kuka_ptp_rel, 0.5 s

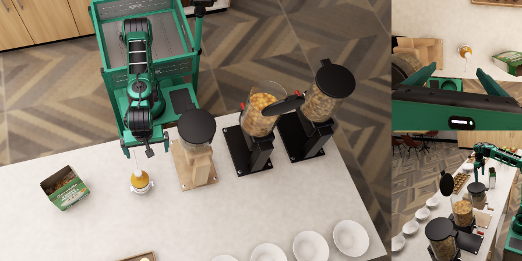R joints 5 -1 -4 84 4 98 -8, 685 -127 333, -3 1 -100, -8 -100 -1, 128. Camera 1228 -149 1612, -41 15 -90, 27 96 4

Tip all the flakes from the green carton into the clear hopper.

PTP_REL {A1 0.81, A2 -9.12, A3 -7.92, A4 8.05, A5 16.53, A6 -8.27, A7 0.20}
